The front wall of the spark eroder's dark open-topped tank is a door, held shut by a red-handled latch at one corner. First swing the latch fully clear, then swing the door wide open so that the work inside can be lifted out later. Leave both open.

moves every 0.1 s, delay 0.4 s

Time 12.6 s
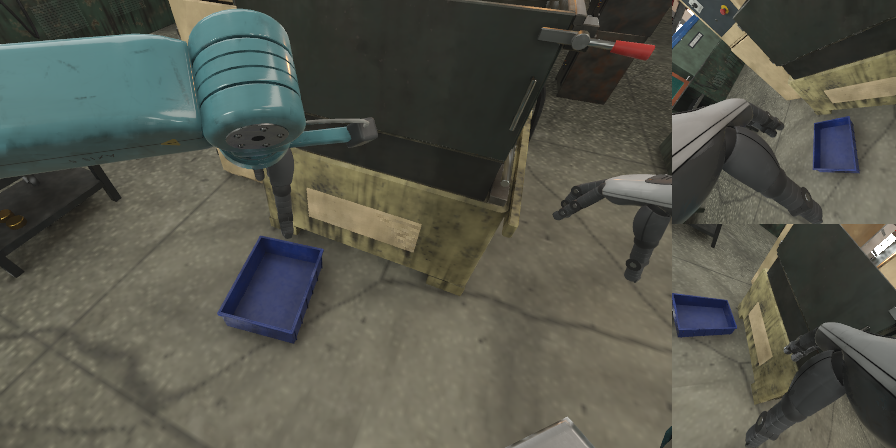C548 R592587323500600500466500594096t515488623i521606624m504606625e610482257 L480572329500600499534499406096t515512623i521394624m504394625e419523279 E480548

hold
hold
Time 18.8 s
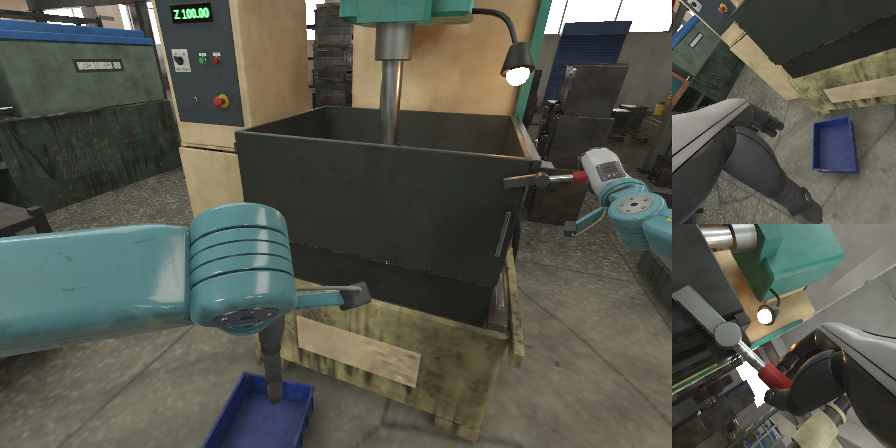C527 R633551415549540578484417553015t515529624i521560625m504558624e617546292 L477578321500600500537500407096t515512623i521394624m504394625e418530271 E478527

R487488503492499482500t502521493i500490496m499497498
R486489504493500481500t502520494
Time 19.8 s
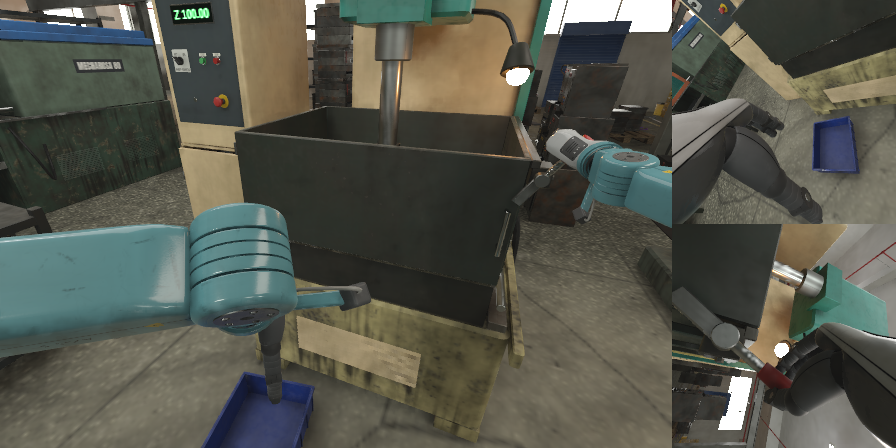C527 R624540419570519569441461571015t516529624i521560625m504559624e613539297 L477578321500600500537500407096t515512623i521394624m504394625e418530271 E478527

R481499506492499481500
R482500505493499483500
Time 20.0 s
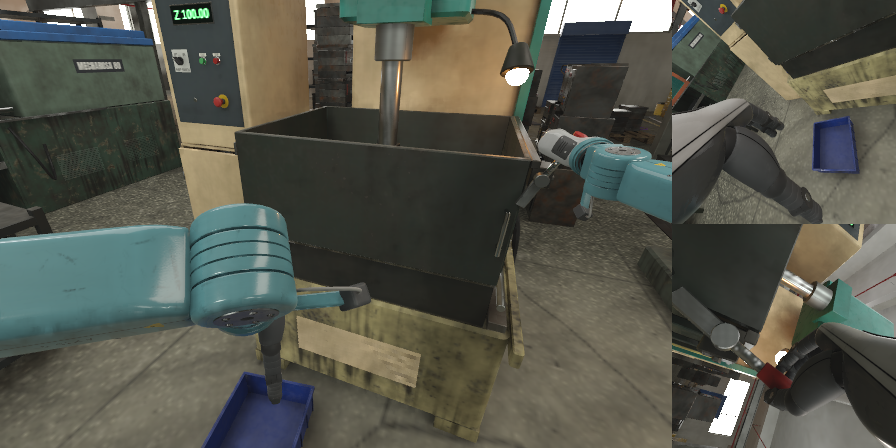C527 R621539420572514568437473573015t516529624i521559625m504559624e611537298 L477578321500600500537500407096t515512623i521394624m504394625e418530271 E478527

R487500503495500489500i500489496
hold
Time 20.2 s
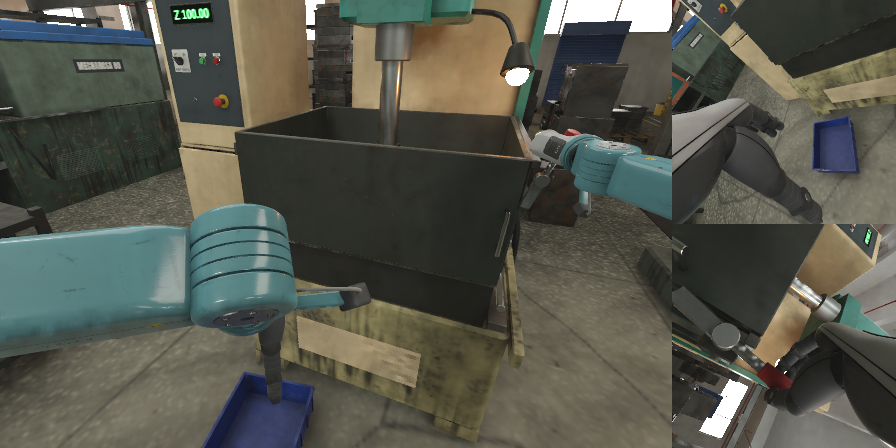C527 R619538421574508567434486574015t516529624i521559625m504559624e609535300 L477578321500600500537500407096t515512623i521394624m504394625e418530271 E478527

R492499501500499499500
Rt499523493
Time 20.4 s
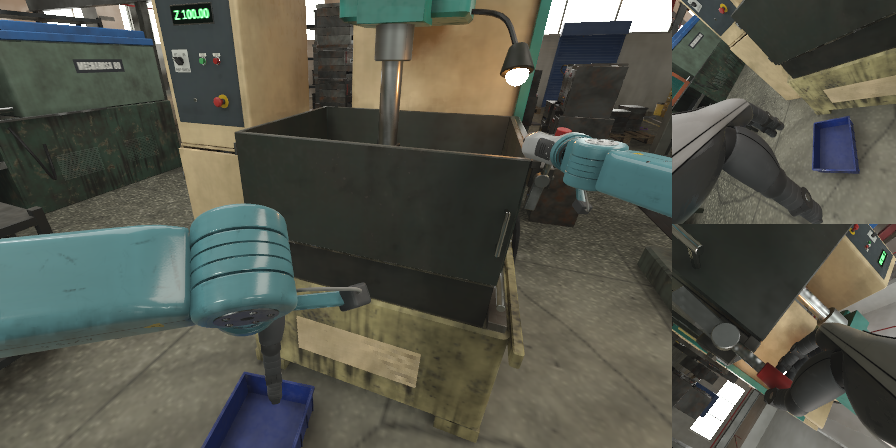C527 R616538423574502567433500574015t515529624i521559625m504559624e607533301 L477578321500600500537500407096t515512623i521394624m504394625e418530271 E478527

R492500501
hold
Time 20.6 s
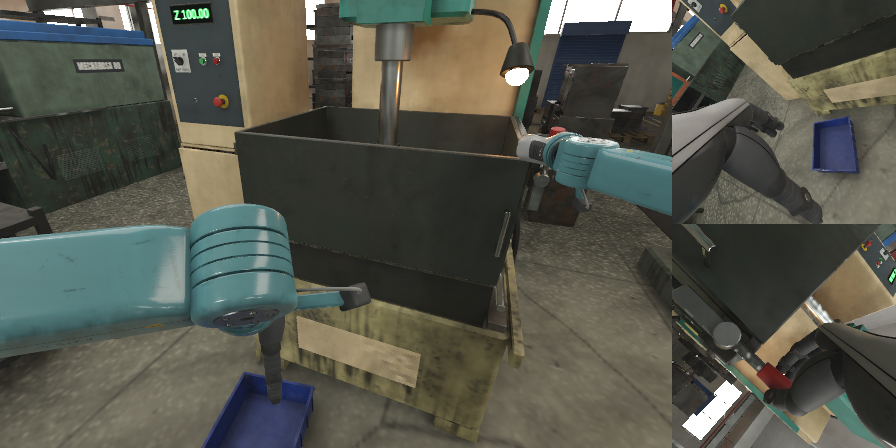C527 R615538423575498566434508575015t516528625i521559625m504558624e606532303 L477578321500600500537500407096t515512623i521394624m504394625e418530272 E478527

R492501501t499512497i499494498m500498499
Rt500500499i500500501m500499500
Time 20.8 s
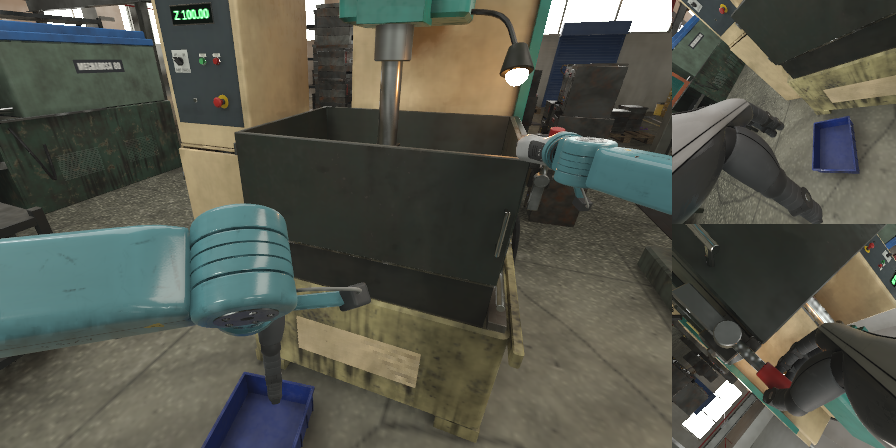C527 R615537423575497566434509575015t517528625i522559625m504558624e606532303 L477578321500600500537500407096t515512623i521394624m504394625e418530272 E478527

Rt500499500i500501500m500501500
Rt500500499i500502500m500502500
Rt500501499i500503499m500504500
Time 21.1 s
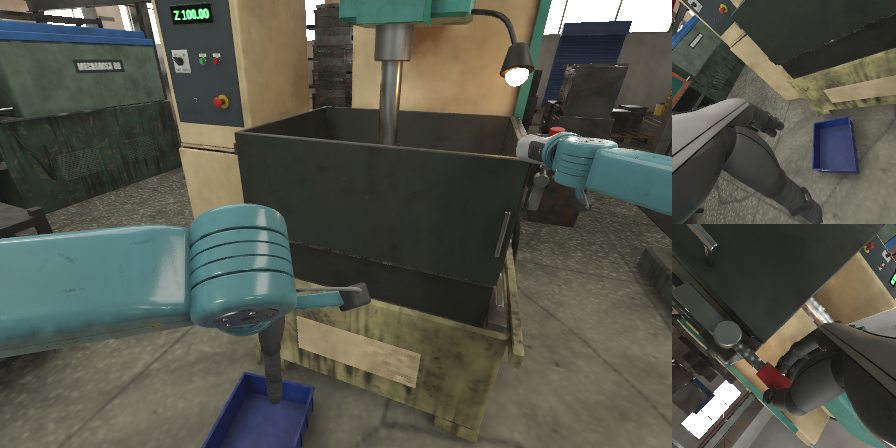C527 R614538423575497566434509575015t517528625i522559625m504558624e606532303 L477578321500600500537500407096t515512623i521394624m504394625e418530272 E478527

Rt500501499i500504500m500504500
Rt499498499i500509500m500509501
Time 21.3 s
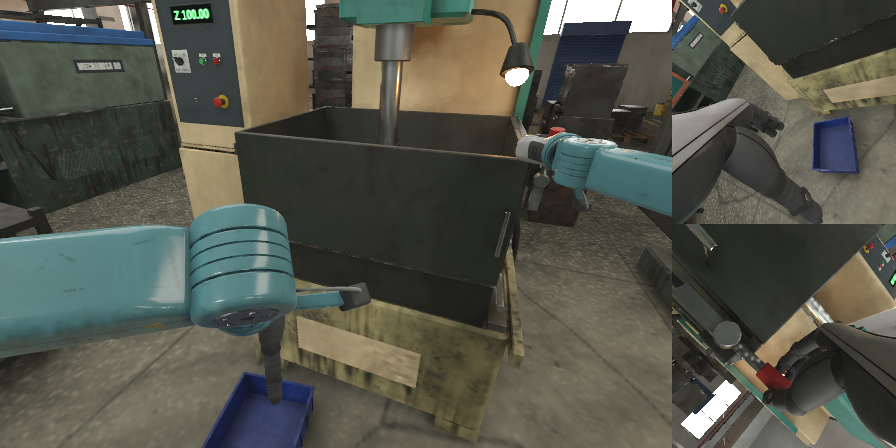C527 R614538423575497567434509575017t517526625i521559625m504558624e606532303 L477578321500600500537500407096t515512623i521394624m504394625e418530272 E478527

Rt498499499m500509501
Rt497501499i500506500
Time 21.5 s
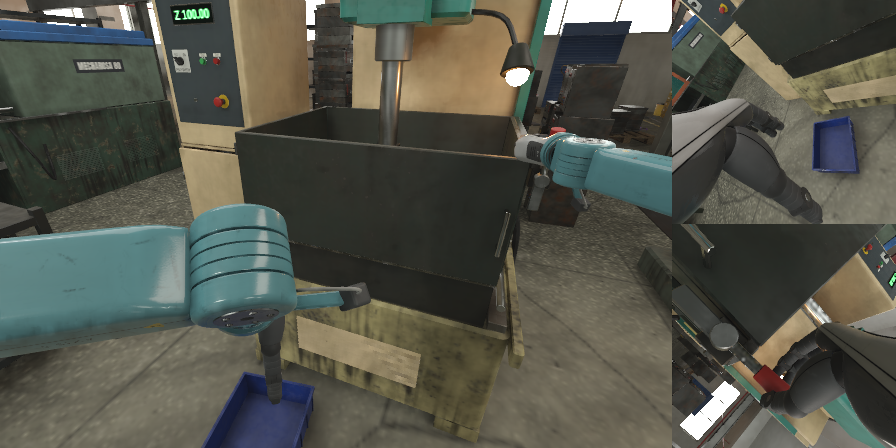C527 R614537423574497567434509574022t517522625i521560625m504558624e606532303 L477578321500600500537500407096t515512623i521394624m504394625e418530272 E478527

Ri500503501m500504501
R499500498501500502500t498503500
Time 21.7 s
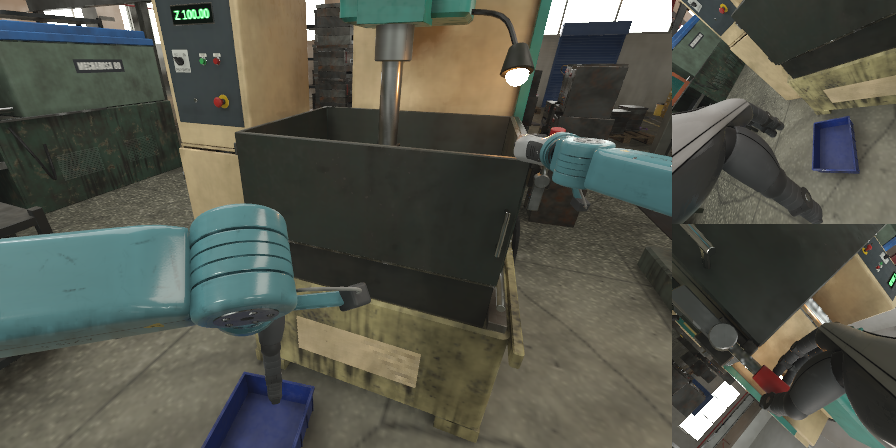C527 R613537424574497567433509574025t517521625i521562625m504561624e606532303 L477578321500600500537500407096t515512623i521394624m504394625e418530272 E478527

R499499494502500507500t498504500
R496502486503499508500
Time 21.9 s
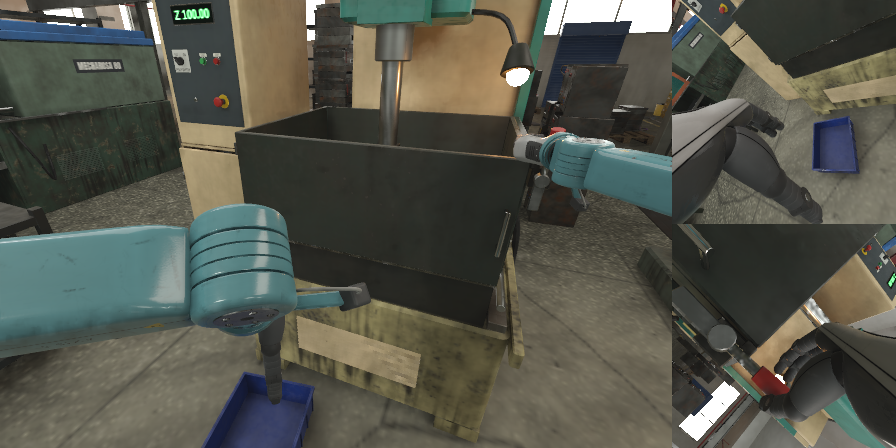C527 R613537424574497567433509574033t517519624i521568625m504567624e606532303 L477578321500600500537500407096t515512623i521394624m504394625e418530272 E478527

R488508478502497504500t499504500
R482519474501494501500t501501500
